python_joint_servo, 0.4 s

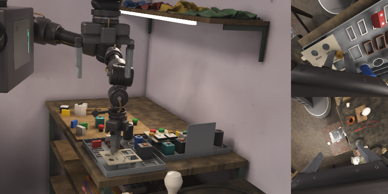R joints 154 46 -148 96 -83 38 -164, 461 -477 448, 0 0 -100, 97 26 0, 110. L joints 80 -4 -104 76 -75 -6 151, 490 -18 64, 0 0 -100, 34 94 0, 31. Torso joints 839. Camera 514 -1391 628, 6 97 -25, 100 -4 7
right.servo_j([2.683, 0.797, -2.576, 1.678, -1.444, 0.667, -2.859])
right.gripper.move(0.110)
left.servo_j([1.405, -0.078, -1.820, 1.326, -1.301, -0.101, 2.630])
left.gripper.move(0.031)
torso.move(0.839)

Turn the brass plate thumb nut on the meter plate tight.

right.servo_j([2.684, 0.796, -2.577, 1.677, -1.445, 0.668, -2.861])
left.servo_j([1.441, -0.090, -1.884, 1.338, -1.249, -0.055, 2.250])
left.gripper.move(0.019)
